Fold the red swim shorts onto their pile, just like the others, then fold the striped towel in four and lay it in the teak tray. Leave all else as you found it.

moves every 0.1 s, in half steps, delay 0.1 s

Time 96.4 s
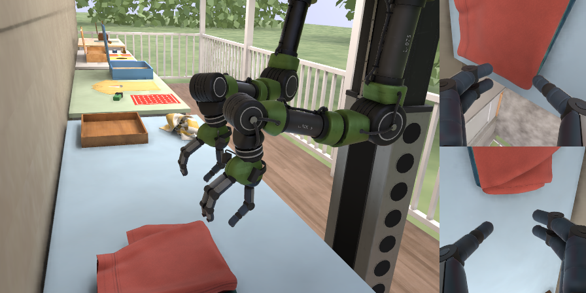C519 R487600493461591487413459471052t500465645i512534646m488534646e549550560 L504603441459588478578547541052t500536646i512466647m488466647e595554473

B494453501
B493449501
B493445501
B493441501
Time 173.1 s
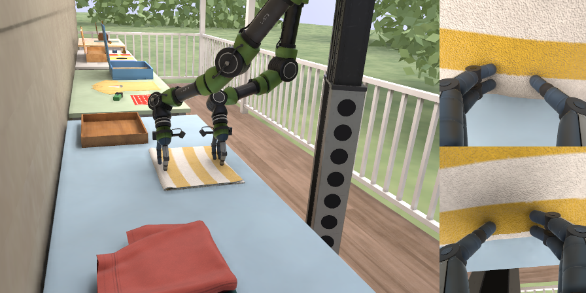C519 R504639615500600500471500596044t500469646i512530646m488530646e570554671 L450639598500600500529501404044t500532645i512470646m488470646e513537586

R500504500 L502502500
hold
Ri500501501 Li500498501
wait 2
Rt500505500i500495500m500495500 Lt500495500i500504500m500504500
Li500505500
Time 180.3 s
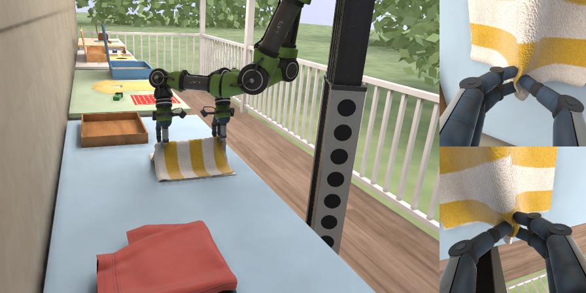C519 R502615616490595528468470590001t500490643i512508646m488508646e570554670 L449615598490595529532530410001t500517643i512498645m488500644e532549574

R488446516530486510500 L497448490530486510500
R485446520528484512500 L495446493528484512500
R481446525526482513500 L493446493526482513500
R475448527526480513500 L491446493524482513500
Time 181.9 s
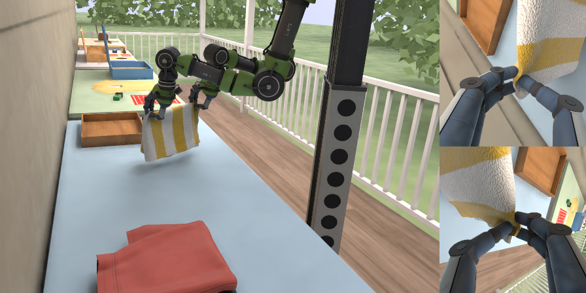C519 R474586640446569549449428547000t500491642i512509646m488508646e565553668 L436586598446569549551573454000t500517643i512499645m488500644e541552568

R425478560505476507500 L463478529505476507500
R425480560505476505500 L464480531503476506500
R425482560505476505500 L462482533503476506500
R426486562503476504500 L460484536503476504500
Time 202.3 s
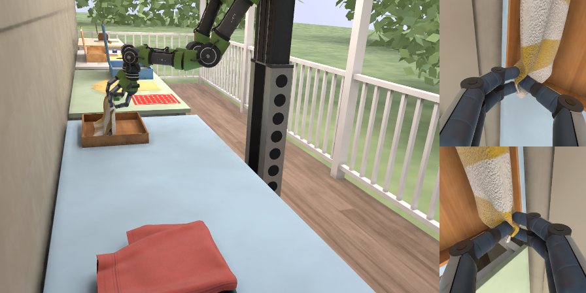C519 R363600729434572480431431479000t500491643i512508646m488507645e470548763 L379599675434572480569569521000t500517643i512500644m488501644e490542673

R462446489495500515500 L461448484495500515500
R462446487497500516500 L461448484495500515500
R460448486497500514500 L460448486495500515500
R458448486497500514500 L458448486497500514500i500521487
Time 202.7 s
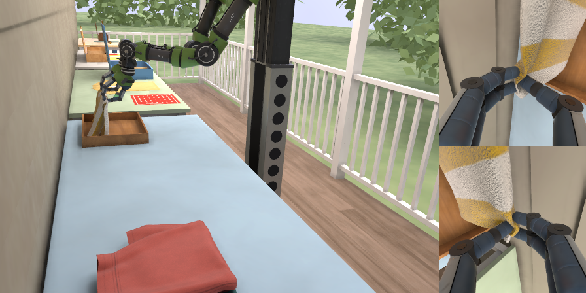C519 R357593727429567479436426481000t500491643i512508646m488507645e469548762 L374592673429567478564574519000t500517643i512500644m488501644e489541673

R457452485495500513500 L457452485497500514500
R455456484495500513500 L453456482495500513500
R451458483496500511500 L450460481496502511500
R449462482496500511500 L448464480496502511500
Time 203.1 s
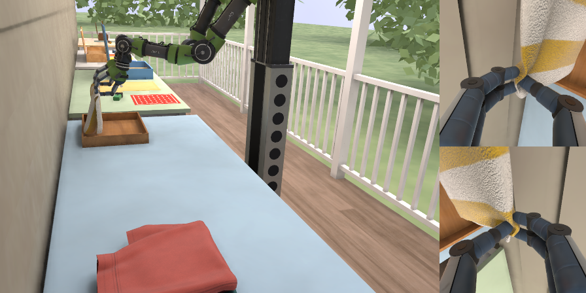C519 R349585724424561477442421483000t500491642i512508646m488507645e463545760 L365585671424561477558579517000t500517643i512500644m488501644e484537673

R447468482498500512500 L445468481496500511500
R445476481498500512500 L443476480496500511500
R445482481498500512500 L445484481496500511500
R446490484496500511500 L446488479498500512500
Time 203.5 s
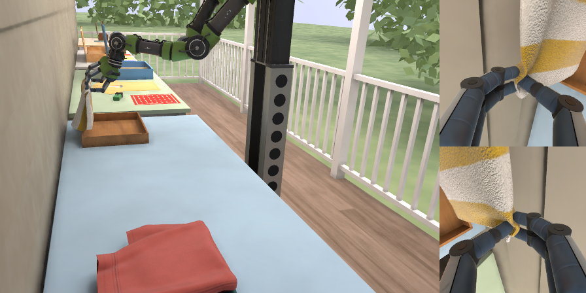C519 R340581721420556477447417484000t500491642i512508646m488507645e457542758 L355580668421556476554583516000t500516643i512500644m488500644e477533672

R450494485496500511500 L451494481498500512500m500521487
R454496486496500511500 L455496482498500512500
R462498487497500509500 L463498485497500509500
R468500489499500510500 L469502487497500508500
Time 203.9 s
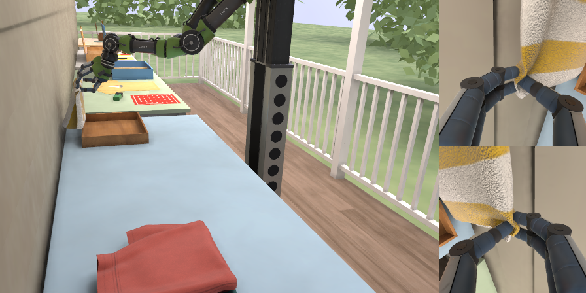C519 R332581719418551476451414486000t500492642i512508646m488507645e453539757 L348580665418551476549586515000t500516643i512500644m488500644e473529672

R475504492 L474504489497500508500
R479504493500500506500 L480506491
R485502495 L487504494
R491502495499500504500 L493502496
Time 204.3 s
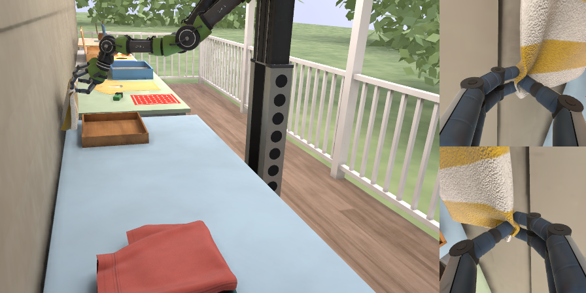C519 R328581718416548476454412486000t500492642i512508646m488507645e450537756 L343581664416548475546588514000t500516643i512500644m488500644e469525671

L497500497499500502500
hold
R502498501
R502498501
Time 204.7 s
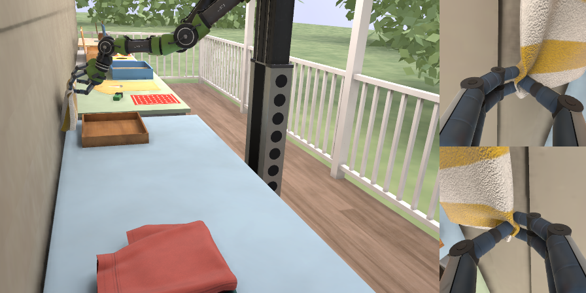C519 R326582717415547476455412487000t500492642i512508646m488507645e449536756 L342581663416547475545588514000t500516643i512500644m488500644e467523671

hold
hold
hold
hold
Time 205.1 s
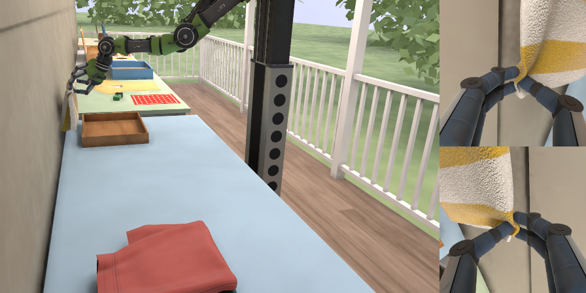C519 R326582717415547475455412487000t500492642i512508646m488507645e449536756 L342581663416547475545588514000t500516643i512500644m488500644e467523671

hold
hold
hold
hold
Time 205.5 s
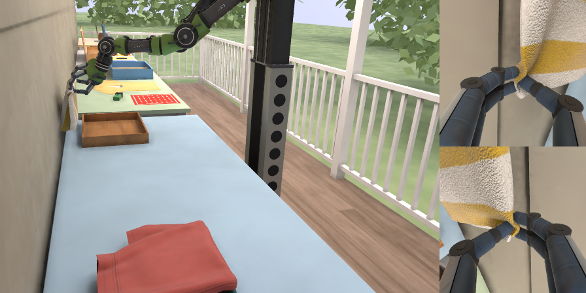C519 R326582717415547476455412487000t500492642i512508646m488507645e449536756 L342581663416547475545588514000t500516643i512500644m488500644e467523671

hold
hold
hold
hold
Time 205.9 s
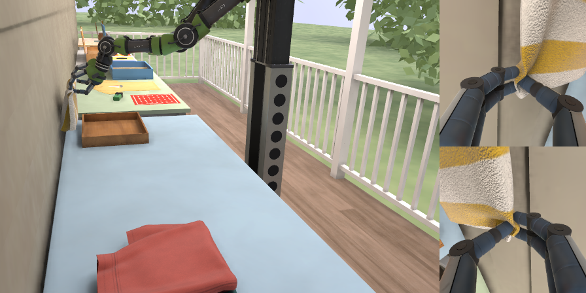C519 R326582717415547476455412487000t500492642i512508646m488507645e449536756 L342581663416547475545588514000t500516643i512500644m488500644e467523671

hold
hold
R503498499 L505500498
R503502499 L505502498499500502500
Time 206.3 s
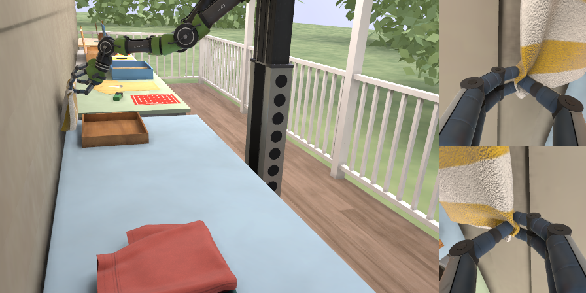C519 R326582717415547476455412487000t500492642i512508646m488507645e449536756 L342581663416547475545588514000t500516643i512500644m488500644e467523671

R504506499499498502500 L505506498
R504510501499498504500 L504510499499500504500
R506516502 L506516500499500504500
R506518502498500506500 L506520500498500506500
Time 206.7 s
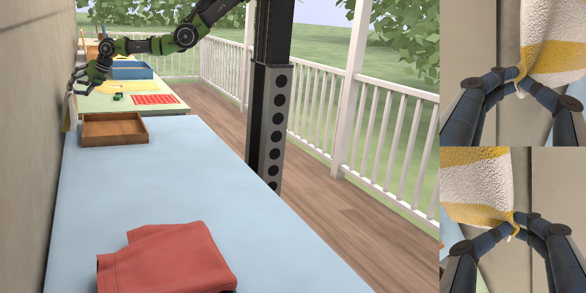C519 R326583717415546475456411487000t500492642i512508646m488507645e449536756 L342583663415546475544589513000t500516643i512500644m488500644e467523671

R506524502 L508524501
R508528501 L511526499
R514530503500500500500 L516530501
R520530505501500498500 L522530503501500498500
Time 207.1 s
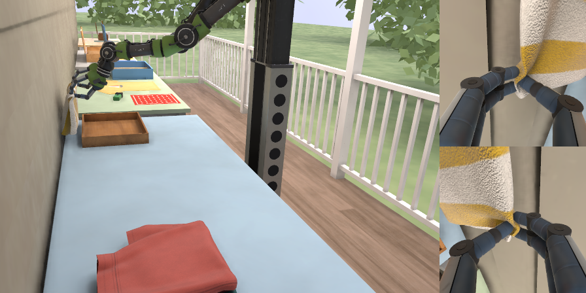C519 R327587717414544475457410487000t500492642i512508646m488507646e450537756 L343587663414545474543589513000t500516643i512500644m488500644e467523672

R527526507502500494500 L528528505502500494500
R530524510503500492500 L533524507503500491500
R534520512503498491500 L535520508503500491500
R534518512504498489500 L537518510504500489500
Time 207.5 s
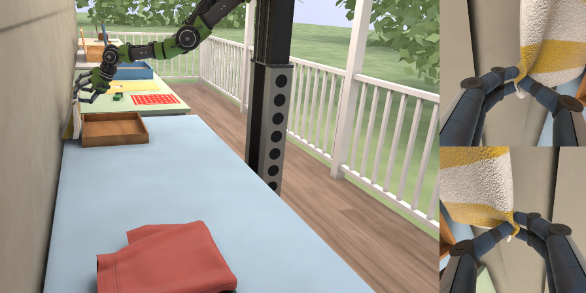C519 R330592719416547475455412487000t500492642i512508646m488507646e452538757 L346592665416548475546588514000t500516643i512500644m488500644e469525672

R537518510504500489500 L537520509502500488500
R535518510504500489500 L537518510504500489500
R537518510504500489500 L537518509504500489500
R536518512505500487500 L539516509504500489500
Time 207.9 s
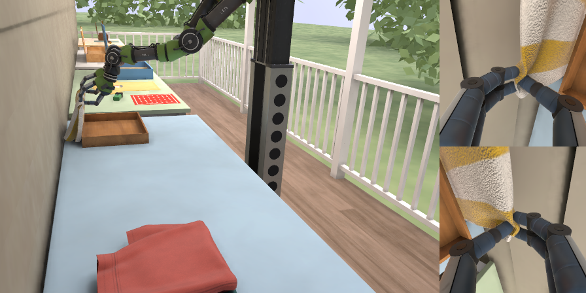C519 R336596720419554476449416484000t500492642i512508646m488507645e455541758 L352596666419554476552584516000t500516643i512500644m488500644e473529672

R538518513505500487500 L539516509502500488500
R536516512505500487500 L538516511502500488500
R536516512505500487500 L538518511503500486500
R535516510504500489500 L537518510505500487500
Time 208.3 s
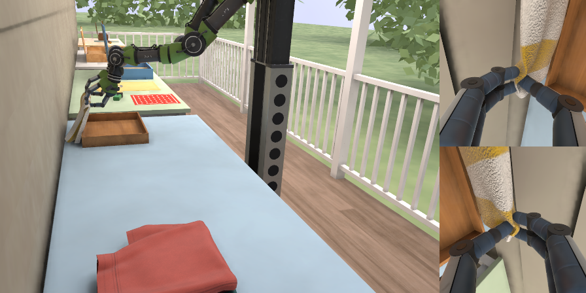C519 R341599722423559477443419483000t500491642i512508646m488507645e456542758 L357598668423559477556581517000t500517643i512500644m488501644e475531672

R535518510504500489500 L537520509505500487500
R535520510504498489500 L535520508504500489500
R534522512504498489500 L535522508504500489500
R534522512504500489500 L535522510504500489500
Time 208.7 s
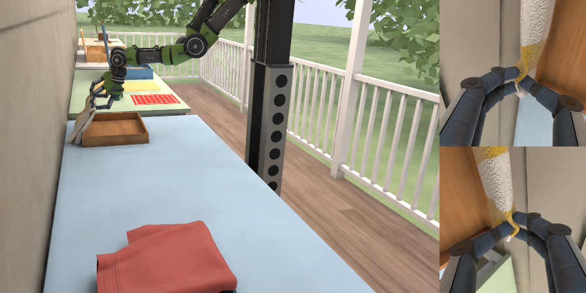C519 R346602724427565478438424481000t500491642i512508646m488507645e458543759 L363602670427565478562576519000t500517643i512500644m488501644e477532673

R534522512504500489500 L535522510504500489500
R534522512504500489500 L535522508504500489500
R533524509502500488500 L533524507502500488500
R533524509502500488500 L533524507502500488500
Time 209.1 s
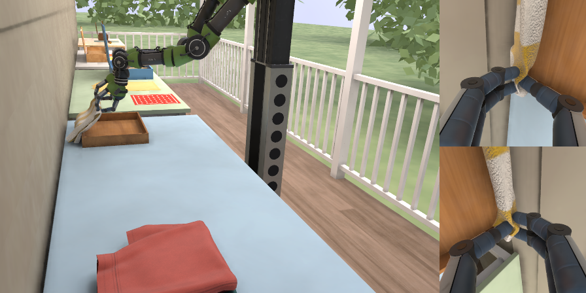C519 R352606726431569479434428479000t500491642i512508646m488507645e460544760 L368606671431570480567572520000t500517643i512500644m488501644e479534673

R531524509504500489500 L533524507504500489500
R532524511504500489500 L533526507504500489500
R530524510504500489500 L532526507504500489500
R530526510505500487500 L532526507504500489500
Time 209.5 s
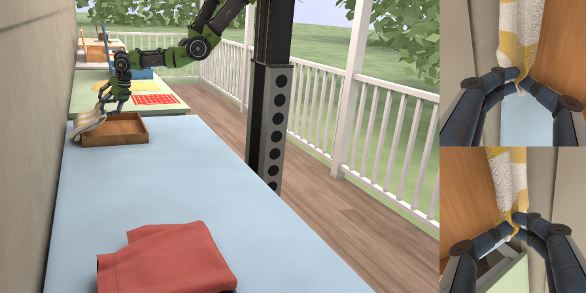C519 R356610727435574481429433478000t500491643i512508646m488507645e462544760 L373610673436574481571567521000t500517643i512500644m488501644e480535673

R530526510505500487500 L532526507504500489500
R530528510505500487500 L532528507502500488500
R531528509504500489500 L532528507502500488500
R531528509504500489500 L531528509502500488500
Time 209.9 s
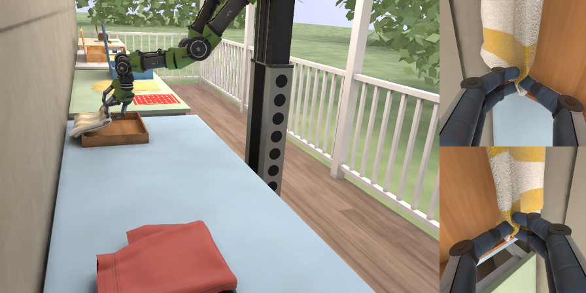C519 R361616729441579483424439477000t500491643i512508646m488507645e462545760 L378615674441579482575562523000t500517643i512501644m488501644e480535673

R533526509504498489500 L532526507504500489500
R532526511502498488500 L533526507504500489500
R532524511502500488500 L533524507504500489500
R530524510504500489500 L533526507504500489500
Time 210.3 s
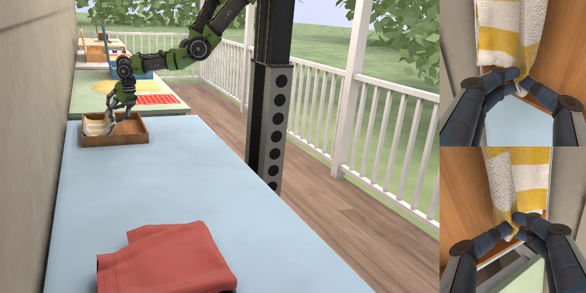C519 R366620730446583483421444476000t500491643i512508646m488507645e463545761 L382620676446582484579557524000t500517643i512501644m488501644e481535673

R530524510504500489500 L533526507504500489500
R531524509503498491500 L533526507504500489500
R533524509503498491500 L535524508502500488500
R534522512503500491500 L537522509502500488500
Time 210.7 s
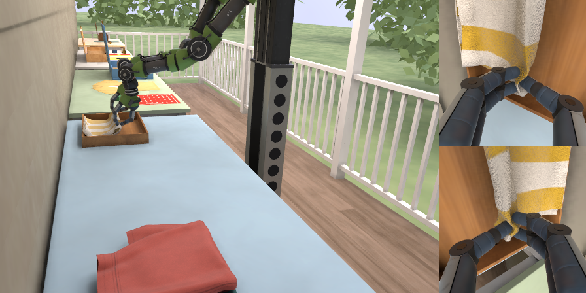C519 R371624732451586485418449475000t500491643i512508646m488507645e464546761 L387624677451586486582551525000t500517643i512501644m488501644e481535674

R536520512504500489500 L539520509501500490500
R536518512504500489500 L539520509503500491500
R536518512504500489500 L539518509503500491500
R537516510504500489500 L537516509504500489500
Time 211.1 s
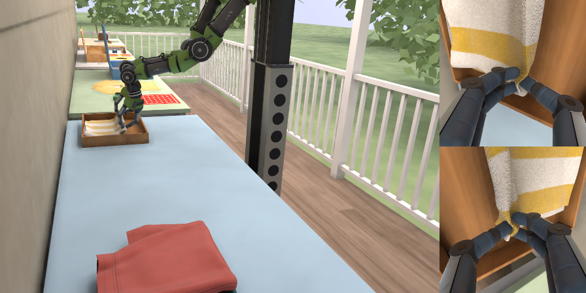C519 R375627733455589486415453474000t500491643i512508646m488507645e465546761 L392627679455588486585547526000t500517643i512501644m488501644e482536674

R537514510503500491500 L537514509504500489500
R535510510503500491500 L535512508503500491500
R530508510503498492500 L533510507503500492500
R526506509503498492500 L530508506501500492500
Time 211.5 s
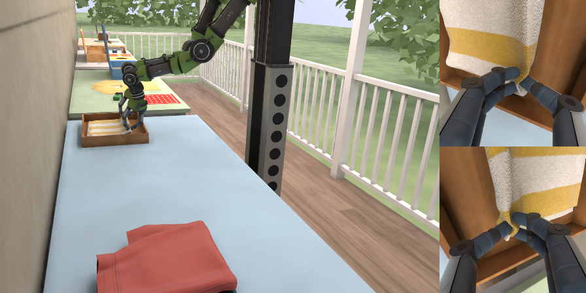C519 R381630735460591488413458473000t500491643i512507646m488507645e467547762 L397629681460591488587542527000t500517643i512501644m488501644e484537674

R523506508 L523506506
R519504507502500494500 L520504505
R515502505 L516502501501500496500
R511500504 L513502500
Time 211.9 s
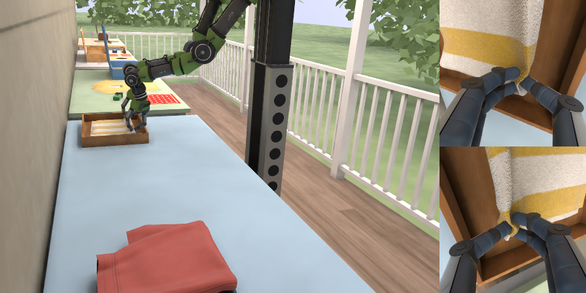C519 R384631736463592489412462472000t500491643i512507646m488506645e469548762 L401630682463592489588539527000t500517643i512501644m488501644e485538674

hold
L507500498
hold
hold
hold
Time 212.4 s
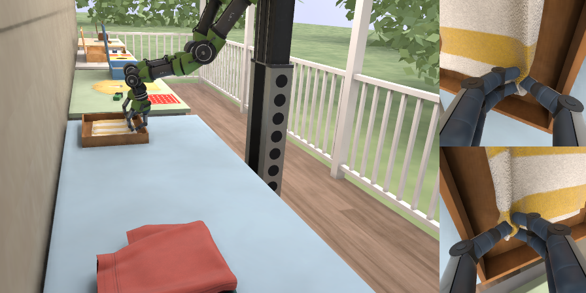C519 R385631737464593489412462472000t500491643i512507646m488506645e469548763 L402631682464592489588538527000t500517643i512501644m488501644e486539674

Rt500527483i500476486m500478488 Lt500472485i500519489m500519489
Rt500509498i500494499m500496500 Lt500488498i500500501m500500501
Rt500468509i500534507m500534508 Lt500527508i500459510m500458510
Rt500438504i500560502m500557505 Lt500552503i500433505m500430504
Rt500436498m500557500 Lt500556499i500439501m500439501
Ri500540493m500542493 Lt500535495i500457493m500457493
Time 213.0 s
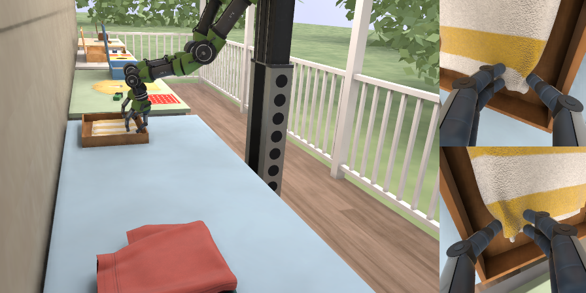C519 R385631737464593489412462472051t500466652i512534653m488533653e469548763 L402631682464593489589538527053t500538651i512469654m488468654e486539674

Rt500474490i500519495m500521494 Lt500523493m500481494
Rt500484493i500509497m500509497 Lt500513495
Rt500488494 Lt500510496
R504496499 L504496501t500505498
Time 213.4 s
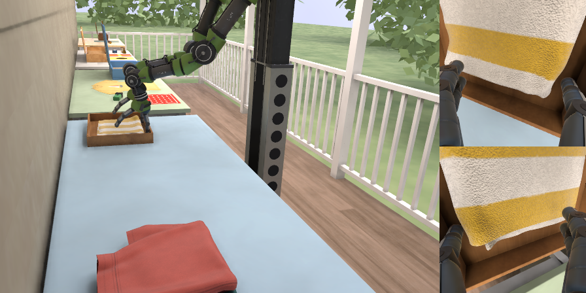C519 R385631737464593489412462472126t500421643i512573647m488573647e469548763 L402631682464593489589538527126t500578644i512427647m488427647e486539674

R504494499t500497499 L502494501t500502499
Rt500500501 L502492501t500499500
R503492499t500503501 L503492499t500496502
R503490499t500505502 L503490499t500494503
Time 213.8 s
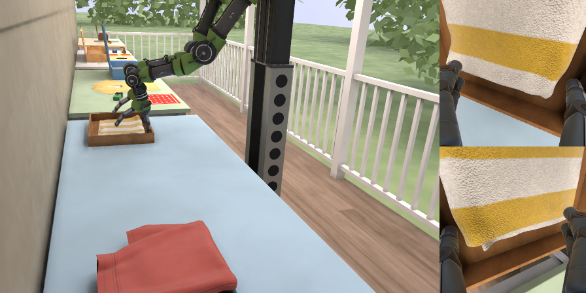C519 R385631737464593489412462472126t500416642i512574646m488573647e469548763 L402630682464593489589538527126t500582643i512426647m488426646e486539674

R503486499t500507503 L503488499
R503484499t500506502 L503484499t500496501
R502482501t500504502 L503480499
R502478501497500501500t500502501 L502476501t500499500
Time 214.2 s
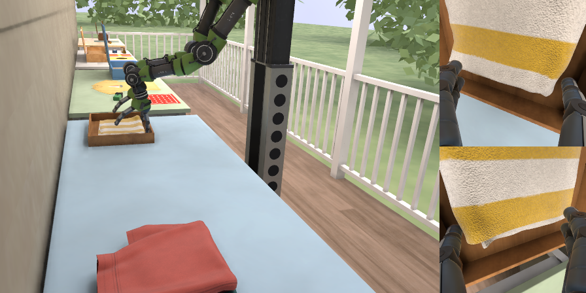C519 R385629737464593489412462472126t500423645i512574646m488573647e470548763 L402629682464593489589538527126t500576645i512426647m488426646e487540674

R502474501 L503474499499500502500
R504470501498500506500 L504470499498500506500
R504464499496500511500 L506466500496498511500
R508460501495500515500 L509462499495498515500
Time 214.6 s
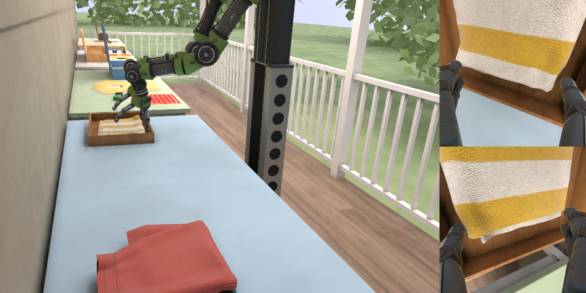C519 R385626737463592488412461473126t500425645i512574646m488573647e471549763 L402625682463592489588539527126t500575645i512426647m488426646e489541674

R512456502493500519500 L511458498493498519500
R513454505493500521500 L516454497493500521500
R514454507494500523500 L520454496492500523500
R520454509493500525500 L525454496492500525500
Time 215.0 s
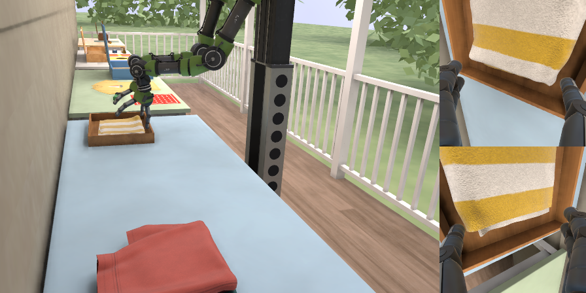C519 R386619737455588485416453474126t500425645i512574646m488573647e479551766 L403619682455588486584547526126t500575645i512426647m488426646e498545674

R526454511493500527500 L531456496491500526500
R535456514490498528500 L541456497490498528500
R543456517490498530500 L549456498491498531500
R550458519490498530500 L556458498491498531500
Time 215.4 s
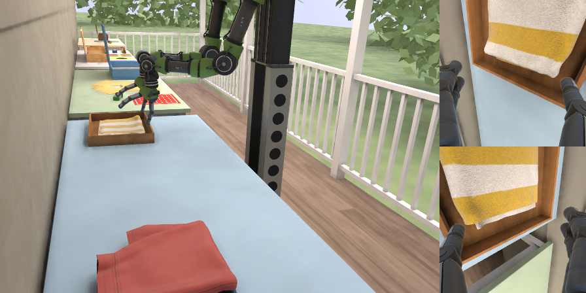C519 R390611739442579481424439476126t500425645i512574646m488573647e494554770 L408611681442579481576561524126t500575645i512426647m488426646e514551672

R552462520491500531500 L560462497491500531500
R554466521492500529500 L562466498490500528500
R556470521493500527500 L563470501491500526500
R556472521492500525500 L563474501492500523500
